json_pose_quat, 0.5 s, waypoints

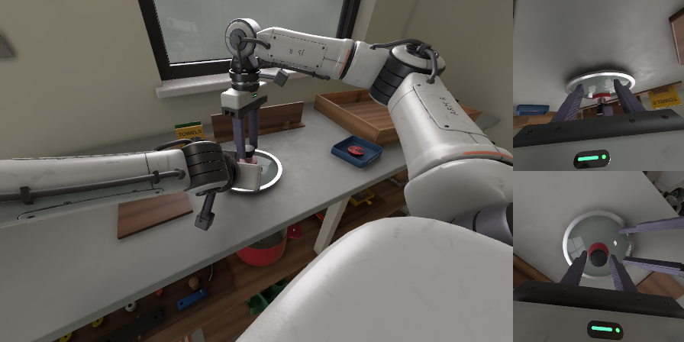R 487 -353 82, 0 0 -100, -27 96 0, 52. L 441 -293 37, 43 -58 -69, 81 59 0, 70. Camera 131 -57 377, 57 -53 -63, -68 -73 0
{"right": {"position": [0.487, -0.353, 0.082], "rotation": [0.001, -0.136, 0.991, 0.001], "gripper": 0.052}, "left": {"position": [0.441, -0.293, 0.037], "rotation": [0.350, 0.415, 0.821, -0.177], "gripper": 0.070}}

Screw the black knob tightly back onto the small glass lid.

{"right": {"position": [0.487, -0.353, 0.081], "rotation": [0.001, -0.119, 0.993, 0.000], "gripper": 0.001}, "left": {"position": [0.440, -0.292, 0.026], "rotation": [0.340, 0.417, 0.825, -0.175]}}
